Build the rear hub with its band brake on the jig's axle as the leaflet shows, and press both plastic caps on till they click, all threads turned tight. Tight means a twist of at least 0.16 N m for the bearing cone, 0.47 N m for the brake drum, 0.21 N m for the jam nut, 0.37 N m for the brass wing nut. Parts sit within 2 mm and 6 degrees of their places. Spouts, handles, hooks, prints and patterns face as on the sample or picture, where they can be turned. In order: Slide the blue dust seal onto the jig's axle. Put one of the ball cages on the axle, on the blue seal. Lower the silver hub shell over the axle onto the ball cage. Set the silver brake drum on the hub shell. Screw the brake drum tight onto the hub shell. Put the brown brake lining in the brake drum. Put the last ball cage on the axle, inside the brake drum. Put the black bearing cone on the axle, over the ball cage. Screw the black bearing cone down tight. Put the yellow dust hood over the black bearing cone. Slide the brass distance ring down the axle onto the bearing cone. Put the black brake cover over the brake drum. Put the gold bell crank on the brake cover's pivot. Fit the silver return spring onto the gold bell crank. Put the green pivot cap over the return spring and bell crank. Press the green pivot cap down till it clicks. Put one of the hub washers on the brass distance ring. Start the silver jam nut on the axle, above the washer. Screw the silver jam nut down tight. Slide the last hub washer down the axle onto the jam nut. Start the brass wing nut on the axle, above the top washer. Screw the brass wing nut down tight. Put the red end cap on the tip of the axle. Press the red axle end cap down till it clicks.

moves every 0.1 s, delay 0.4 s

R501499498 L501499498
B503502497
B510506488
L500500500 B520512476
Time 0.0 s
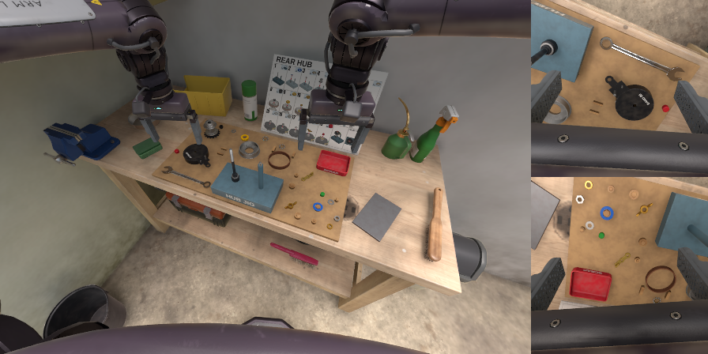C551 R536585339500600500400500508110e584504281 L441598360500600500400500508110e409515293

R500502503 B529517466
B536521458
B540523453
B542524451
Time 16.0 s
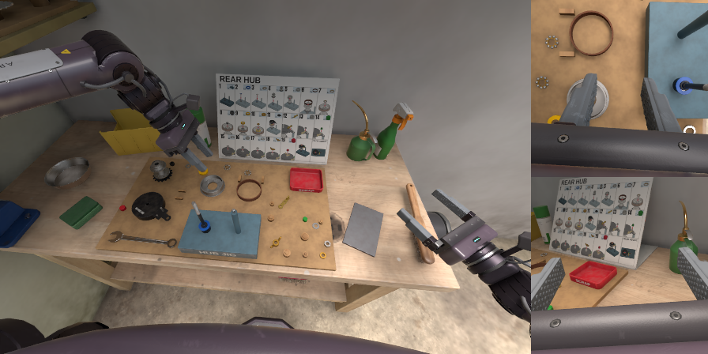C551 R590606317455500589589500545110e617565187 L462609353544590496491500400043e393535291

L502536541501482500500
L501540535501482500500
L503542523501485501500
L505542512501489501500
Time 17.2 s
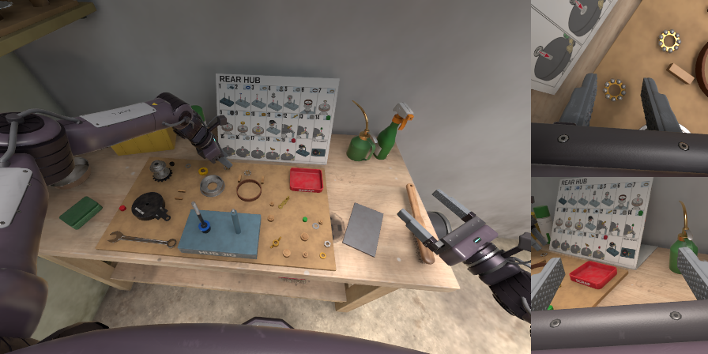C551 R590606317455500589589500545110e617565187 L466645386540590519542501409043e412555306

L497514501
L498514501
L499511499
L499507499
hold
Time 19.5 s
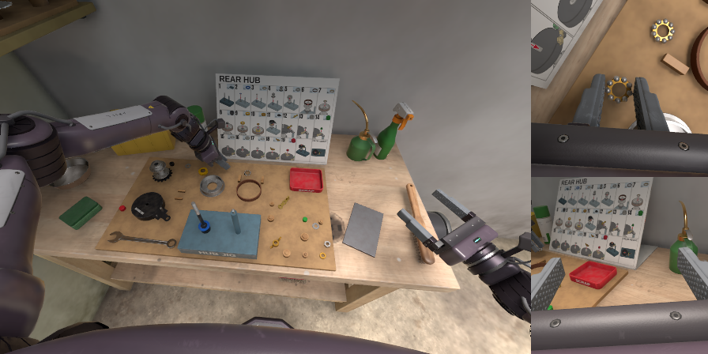C551 R590606317455500589589500545110e616565186 L464643380541590516537500407028e405551302

L497468458499518500500
L496469457499518500500
L496469457499518500500
L495469457499518500500
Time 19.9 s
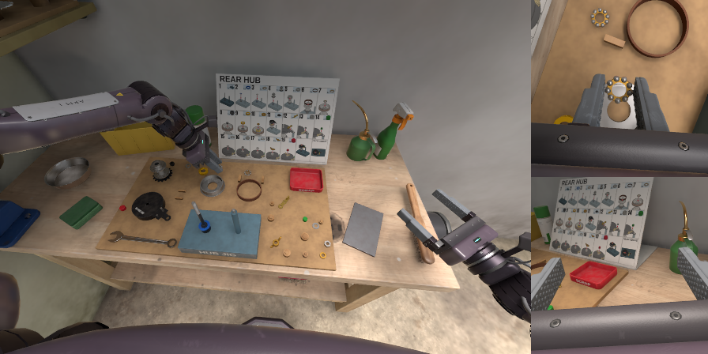C551 R590606317455500589589500545110e617565187 L463628362544590506512500401028e395542294

L495469457499518500500
L495470456499518500500e491487484
L496473455499518500500
L496482458499514500500
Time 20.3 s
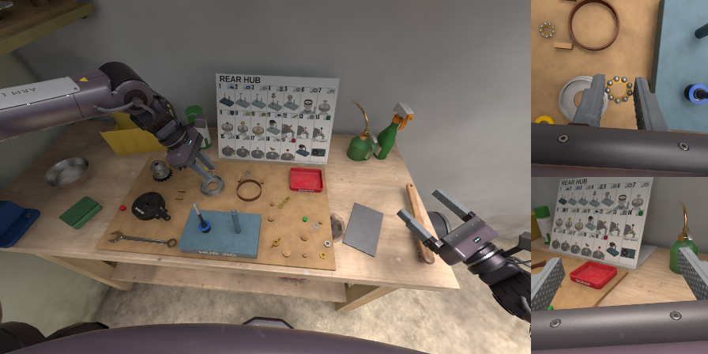C551 R590606317455500589589500545110e617565187 L461615344543590494486500401028e388537286

L496492464500509500500
L497502477500505500500
L498508490
L499507497
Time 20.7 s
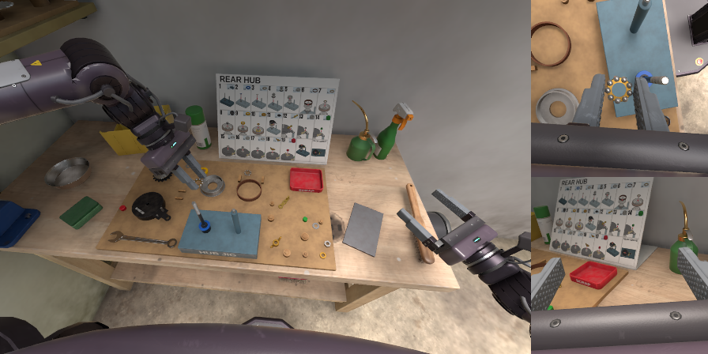C551 R590606317455500589589500545110e617565187 L459603325540590483461500408028e383534278

hold
hold
hold
L499502498
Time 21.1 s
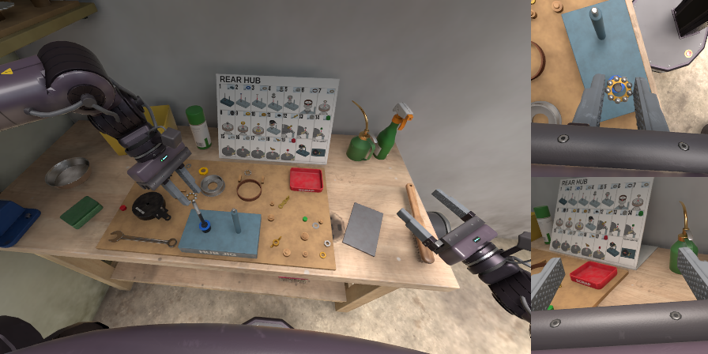C551 R590606317455500589589500545110e617566188 L458604317539590480455500411028e381535276

L499506499
L500507500
L500505500
L499505499
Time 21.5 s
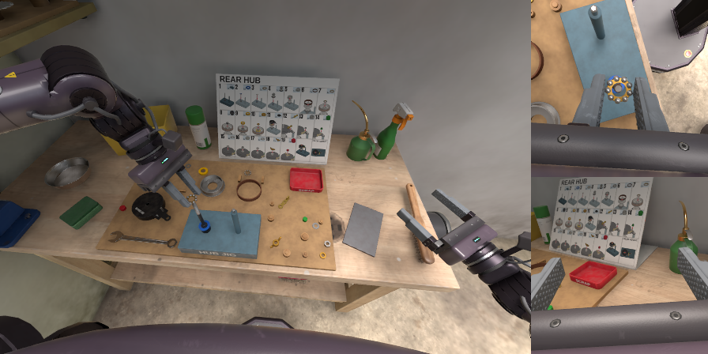C551 R590606317455500589589500545110e617565187 L458605317539590480455500411028e381536275

L499505498
L500507498
L500509499
L499515499
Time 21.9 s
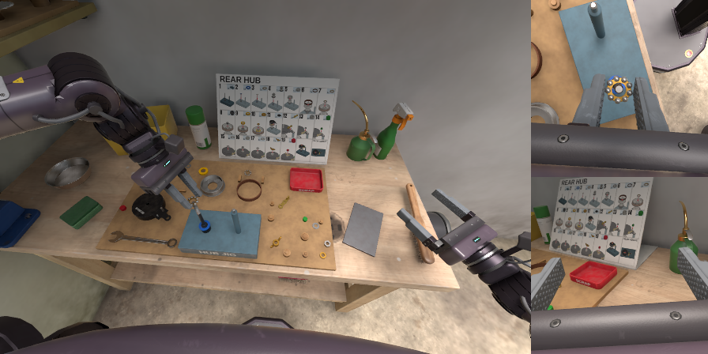C551 R590606317455500589589500545110e617565187 L458608318539590480455500411028e381536276

L499521499
L499526499
L499529499e503505506
L499530499e503504506
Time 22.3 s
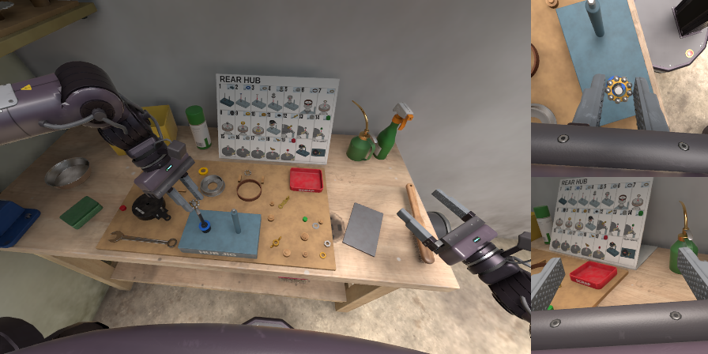C551 R590606317455500589589500545110e617565187 L458611318539590480455500411028e381538276

L500528500
L500523499
L499517499
L499512499
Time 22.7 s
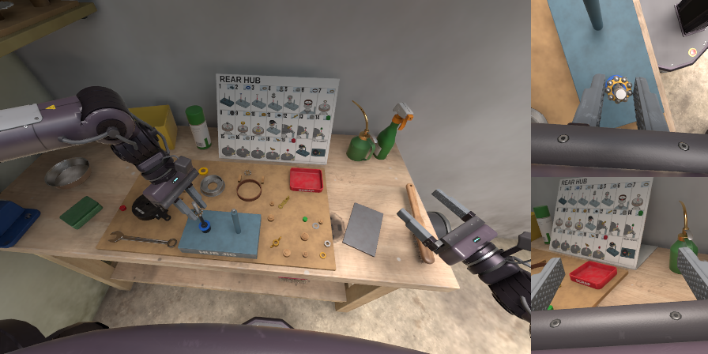C551 R590606317455500589589500545110e617566187 L458624317539590480455499411028e382541279

L499508499
L500505499
L500504499
L499504499
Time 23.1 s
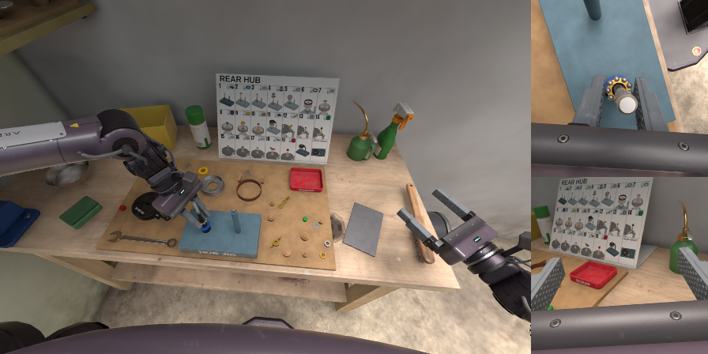C551 R590606317455500589589500545110e617565187 L458633317539590480455500411028e383543280

L499504499
hold
hold
hold
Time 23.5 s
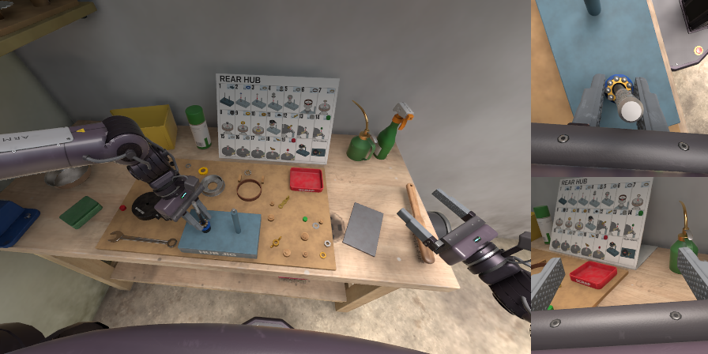C551 R590606317455500589589500545110e617565187 L458636317539590480455500411028e383544281

L500500499500500500511
hold
hold
L499499499
hold
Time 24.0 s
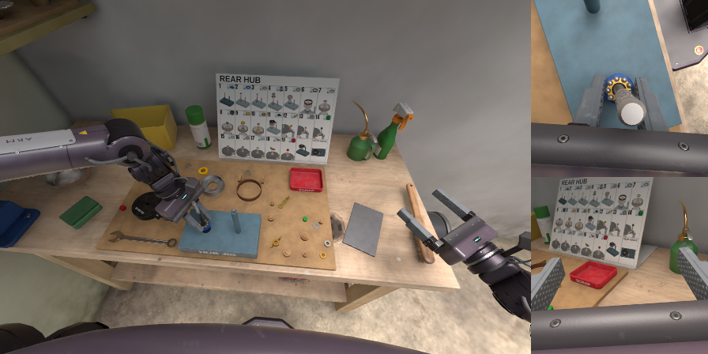C551 R590606317455500589589500545110e617565187 L458637317539590480455500411028e383544281

hold
hold
hold
L500493499
L499486500500500500516
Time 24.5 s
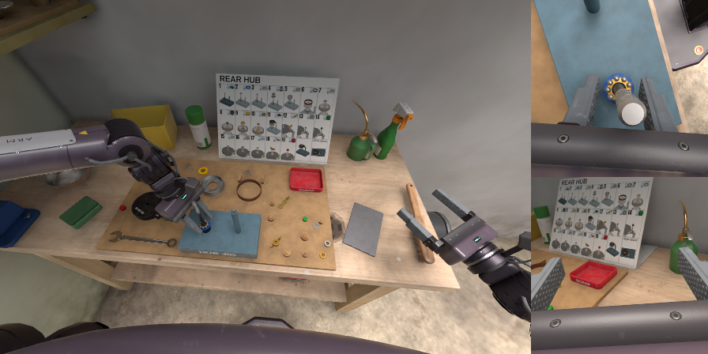C551 R590606317455500589589500545110e617565187 L458637317539590480455500411039e383544281

L494480504
L488477511500498501500
L478483524502493504500
L469492536503489506500
L463499541503486508500
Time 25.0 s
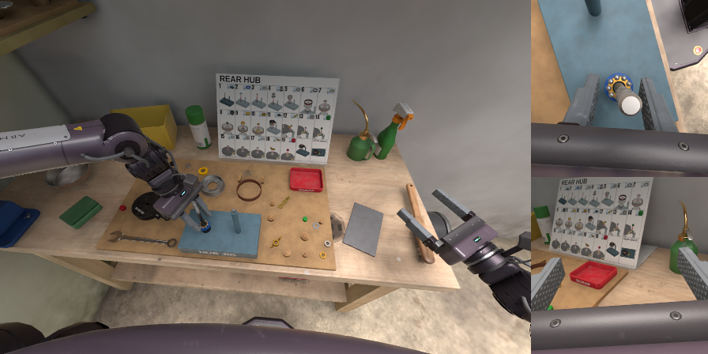C551 R590606317455500589589500545110e617565187 L457631318539590480455500411039e382542280

L462501541503484510500e508491509
L463502540503483511500e511492513
L463503540502483511500
L462504540501484511500
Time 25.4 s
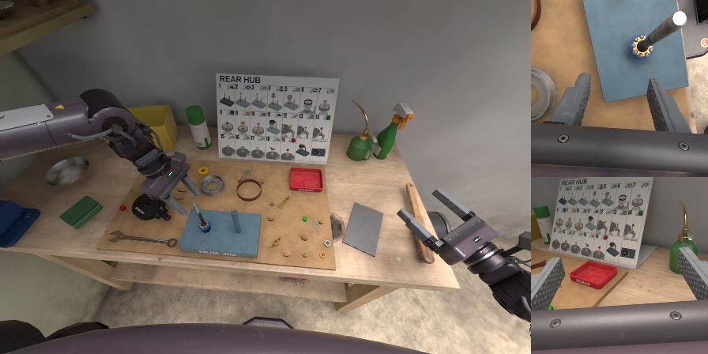C551 R590606317455500589589500545110e617565187 L445627333534594489470500405055e383540280

L462503540501484512500
L462503539501483512500
L463503538500484511500
L465502536499486509500
